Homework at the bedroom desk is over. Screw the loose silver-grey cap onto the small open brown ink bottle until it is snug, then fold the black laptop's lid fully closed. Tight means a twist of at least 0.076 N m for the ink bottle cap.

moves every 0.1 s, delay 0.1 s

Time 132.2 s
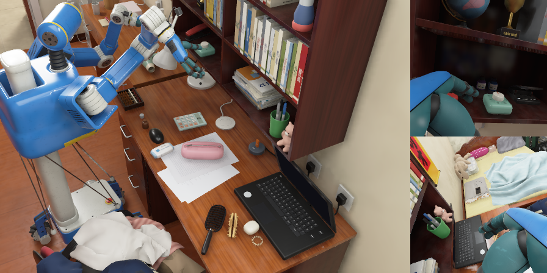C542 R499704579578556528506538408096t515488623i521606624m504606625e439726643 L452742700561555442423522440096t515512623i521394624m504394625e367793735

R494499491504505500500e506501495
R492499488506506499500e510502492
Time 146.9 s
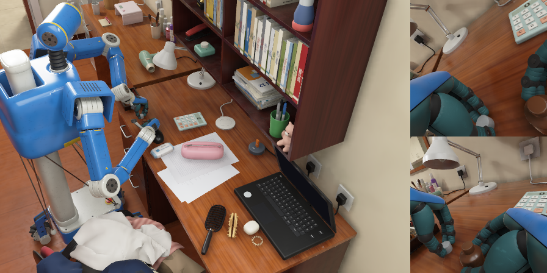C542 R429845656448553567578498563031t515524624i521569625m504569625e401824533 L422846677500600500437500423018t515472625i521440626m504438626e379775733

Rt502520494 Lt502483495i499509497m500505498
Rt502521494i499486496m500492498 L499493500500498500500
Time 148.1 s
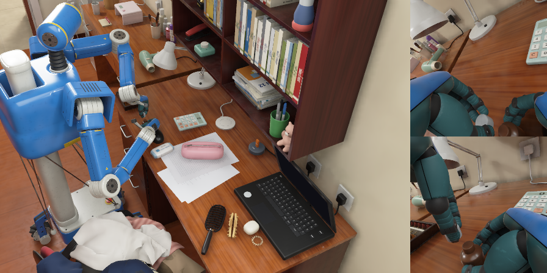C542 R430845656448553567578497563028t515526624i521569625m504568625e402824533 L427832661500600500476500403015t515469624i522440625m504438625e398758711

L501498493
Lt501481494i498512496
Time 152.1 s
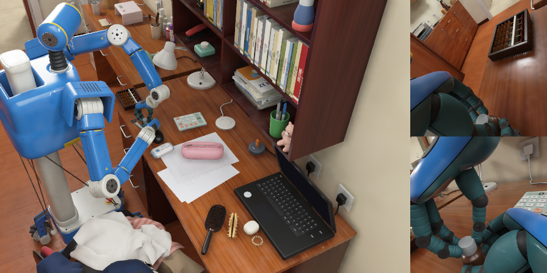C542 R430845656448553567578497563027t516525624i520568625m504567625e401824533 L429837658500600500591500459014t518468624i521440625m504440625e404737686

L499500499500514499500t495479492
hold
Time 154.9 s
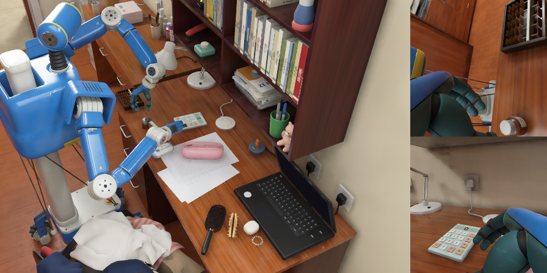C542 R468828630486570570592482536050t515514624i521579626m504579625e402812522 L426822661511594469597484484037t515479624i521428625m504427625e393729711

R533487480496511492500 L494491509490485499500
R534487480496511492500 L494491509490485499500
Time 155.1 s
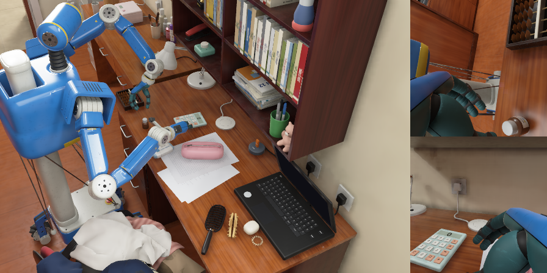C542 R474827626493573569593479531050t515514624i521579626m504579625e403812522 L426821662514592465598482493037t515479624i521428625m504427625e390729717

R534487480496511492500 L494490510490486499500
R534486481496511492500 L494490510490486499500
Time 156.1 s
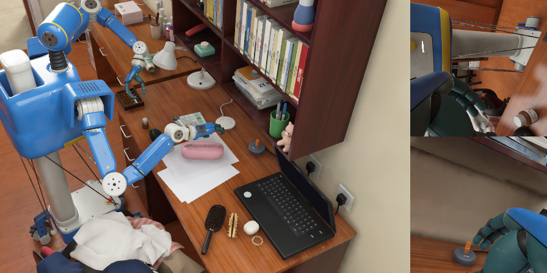C542 R516813603541577548589454497050t515514624i521579626m504579625e413817530 L422809673545574450583488555037t515479624i521428625m504427625e361733744

R534486482495511492500 L494486511491485498500
R534486482495511492500 L494486509492485498500
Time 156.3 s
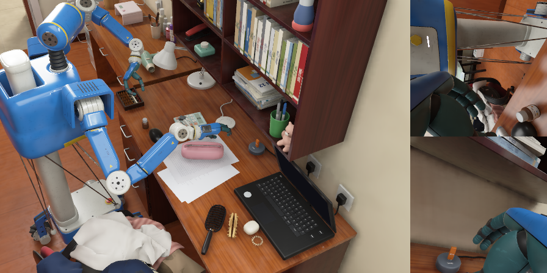C542 R522811599547577543587451493050t515514624i521579626m504579625e416818533 L421807675550571450577490562037t515479624i521428625m504427625e353733747

R535486482494511493500 L494486508492485498500
R534485482494512493500e521499515 L494486507492484497500
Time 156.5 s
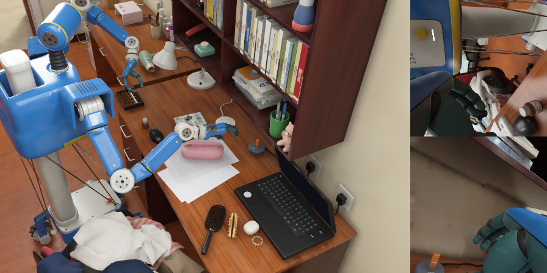C542 R532808594556575534582445487050t515514624i521579626m504579625e420819536 L420803678558567453567493573037t515479624i521428625m504427625e346733749

R531486483494512493500 L494487504493484497500
R526488485494510493500 L495489500494486496500
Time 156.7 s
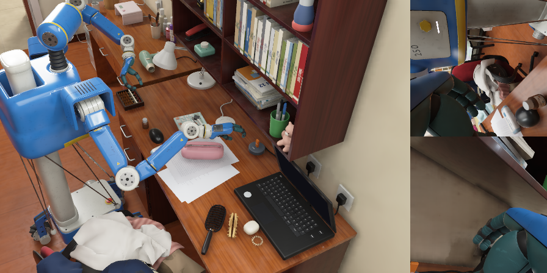C542 R540805590562574526578440483050t515514624i521579626m504579625e425818540 L419801679565563457558497582037t515479624i521428625m504427625e339734751

R520490488494508494500 L496491497495489496500
R512494492496505496500 L498494497497492498500
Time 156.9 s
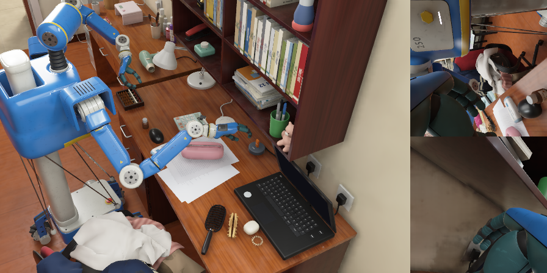C542 R546803586567572518574436480050t515514624i521579626m504579625e428818543 L419798679571559461549499587037t515479624i521428625m504427625e333734752

hold
hold
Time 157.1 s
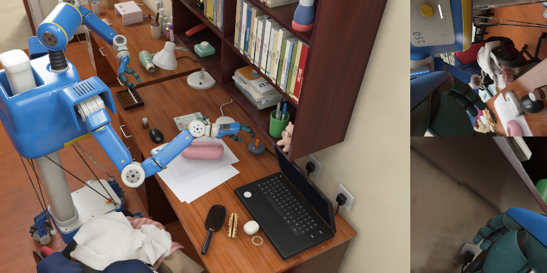C542 R548802585569571514572434480050t515514624i521579626m504579625e430818545 L419797679573558464545500590037t515479624i521428625m504427625e331735752

hold
L498499500
hold
R498497501
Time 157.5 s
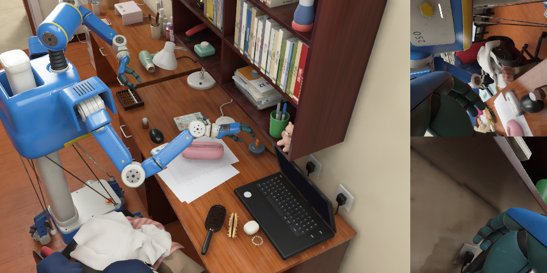C542 R548802585569571514572433480050t515514624i521579626m504579625e430818545 L419797679573558464545500589037t515479624i521428625m504427625e330735752

hold
hold
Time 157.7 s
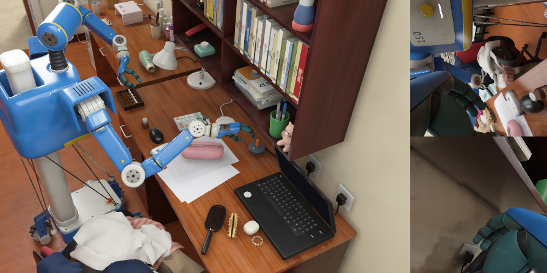C542 R548802585569571514572433480050t515514624i521579626m504579625e430818545 L419797679573558464545500589037t515479624i521428625m504427625e330735752

hold
Rt504503501i500504500m500501500
Rt528516499i501519498m500512502
Rt549538487i503539491m500538499
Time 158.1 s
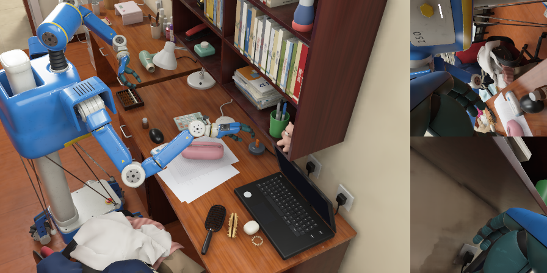C542 R548802585569571514572433480050t516515624i521579626m504579625e430818545 L419797679573558464545500589037t515479624i521428625m504427625e330735752

Rt549558469i504549481m500559487
Rt522567456i504543476m500556477
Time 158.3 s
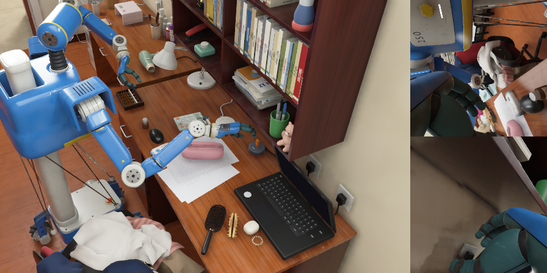C542 R548802585569571514572433480053t543529623i522598624m504594628e430818545 L419797679573558464545500589037t515479624i521428625m504427625e330735752

Rt493556460i503525481m500536478
Rt484532477i501511490m500515488
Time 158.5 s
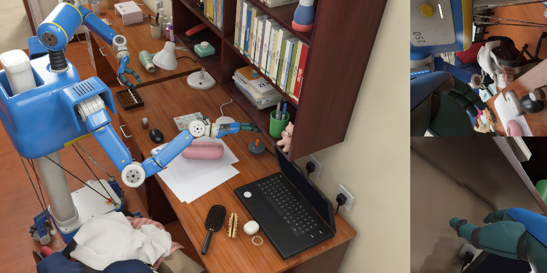C542 R548802585569571514572433480049t574570598i525631609m504637616e430818545 L419797679573558464545500589037t515479624i521428625m504427625e330735752

Rt494510491i500501499m500503497
Rt497502500i499484510m500490508
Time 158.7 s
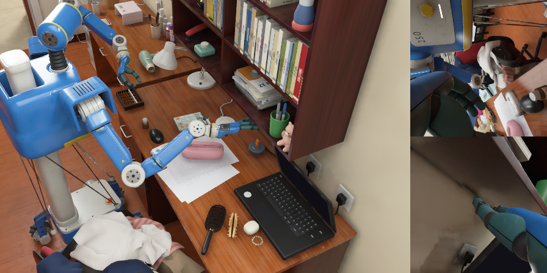C542 R548802585569571514572433480032t563599576i526640600m504651604e430818545 L419797679573558464545500589037t515479624i521428625m504427625e330735752

Rt502498502i497459513m500466516
Rt502496504i497449505m501446510
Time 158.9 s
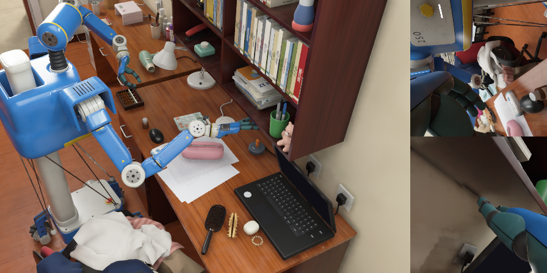C542 R548802585569571514572433480027t562601575i526637604m504648607e430818545 L419797679573558464545500589037t515479624i521428625m504427625e330735752

Rt502496504i498459495m501449500
R499498500500501500500t503496503i499480494
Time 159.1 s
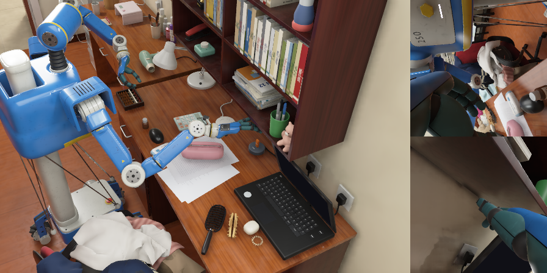C542 R548802585569571514572433480000t562599577i524602613m504617620e430818545 L419797679573558464545500589037t515479624i521428625m504427625e330735752

Rt502498501i500492496m500489496
R499498500500500500500m500495496
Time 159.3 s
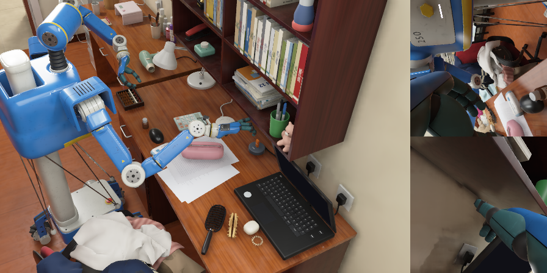C542 R548802585569571514572433480000t563597580i523583607m505589615e430819545 L419797678573558464545500589037t515479624i521428625m504427625e330735752

hold
R505496501
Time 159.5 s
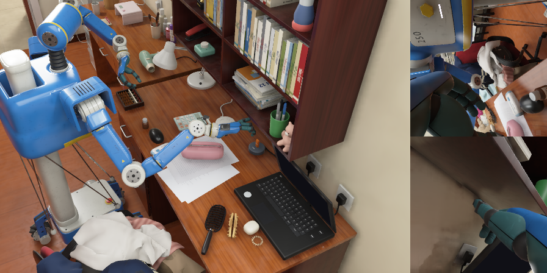C542 R548802585569571514572434479000t564596580i523581606m505586613e430819545 L419797679573558464545500589037t515479624i521428625m504427625e330735752

R517492503
R530488503
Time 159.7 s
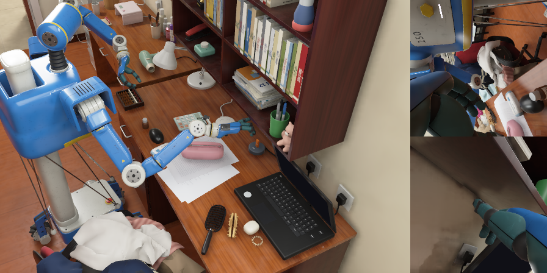C542 R549802585569571514572434479000t565596580i523580605m505584611e431818546 L419797678573558464545500589037t515479624i521428625m504427625e330735752

R540485502
R541486493
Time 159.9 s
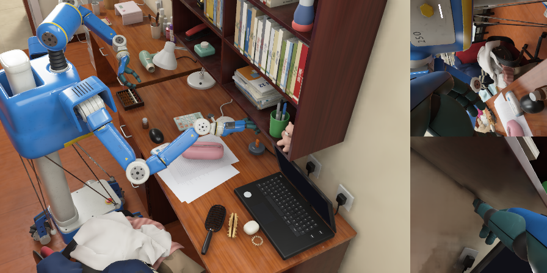C542 R555800586569571514572434480000t565596580i523580605m505584611e436815548 L419797678573558464545500589037t515479624i521428625m504427625e330735752

R534489479
R525493467
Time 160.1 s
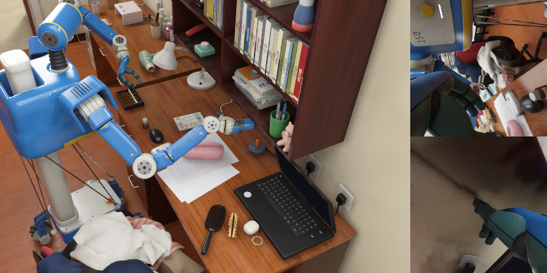C542 R565797585569571514572434480000t565596580i523580605m505584611e443811551 L419798679573558464545500589037t515479624i521428625m504427625e330735752

R520496462e508479486
R512499462
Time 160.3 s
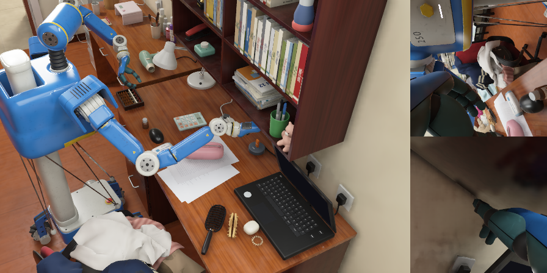C542 R571796578569571514572434480000t565596580i523580605m505584611e446806549 L419798679573558464545500589037t515479624i521428625m504427625e330735752

R502503462500500500500
R487508466500501501500
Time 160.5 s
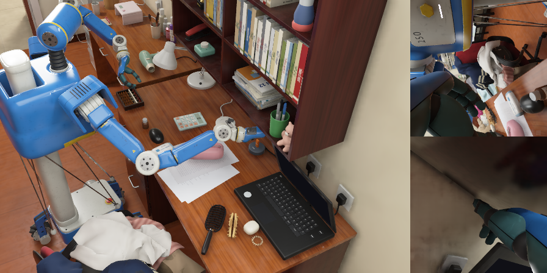C542 R574796570569571514572434480000t565596580i523580605m505584611e446802545 L419797678573558464545500589037t515479624i521428625m504427625e330735752

R471513474500501502500
R461519479501501504500
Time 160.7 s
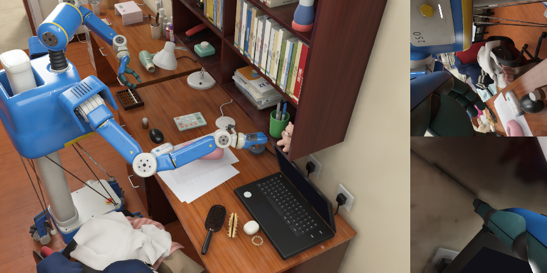C542 R572798563569571514572434479000t565596580i523580605m505585611e443801540 L419798679573558464545500589037t515479624i521428625m504427625e330735752

R460524481501502504500m499498500
R463529482501502504500
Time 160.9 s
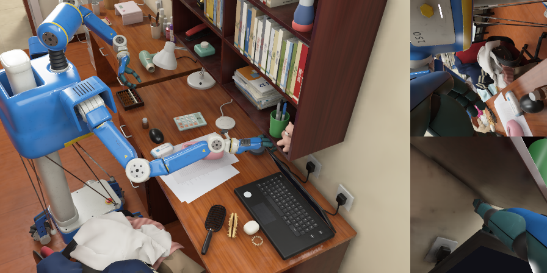C542 R564802558567573514574436479000t565596580i523580605m505585611e436804535 L419798679573558464545500589037t515479624i521428625m504427625e330735752

R467532484501502504500
R470535486500502504500m499498500
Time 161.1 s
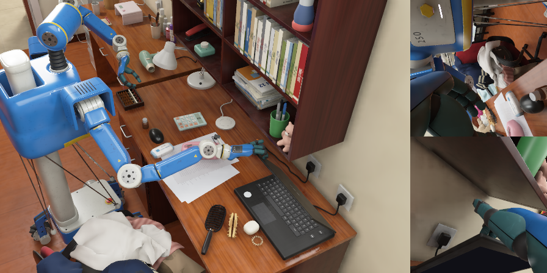C542 R556808554565575513575438477000t565596580i523580605m505585611e428808532 L418797679573558464545500589037t515479624i521428625m504427625e330735752

R473538488500501504500
R477540490501501504500e476512497
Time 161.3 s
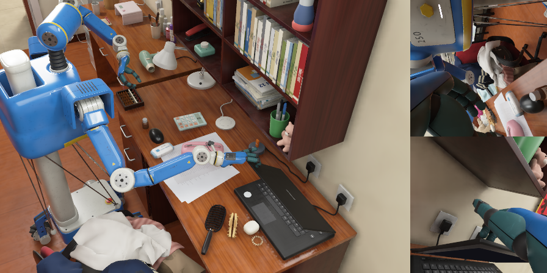C542 R551814552564576513577440476000t565596580i523580605m505585611e421812530 L419797679573558464545500589037t515479624i521428625m504427625e330735752

R481543492501502504500
R486540494500501504500
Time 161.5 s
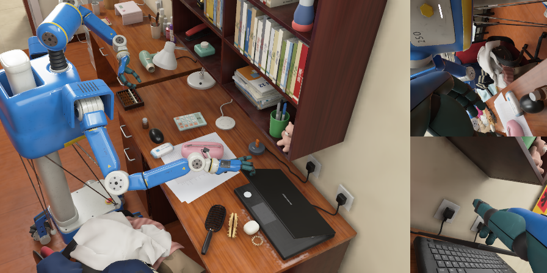C542 R544826549561578512578443475000t565596580i523580605m504584611e416815529 L419797678573558464545500589037t515479624i521428625m504427625e330735752

R490535496500501503500
R494526498500501502500m501499500
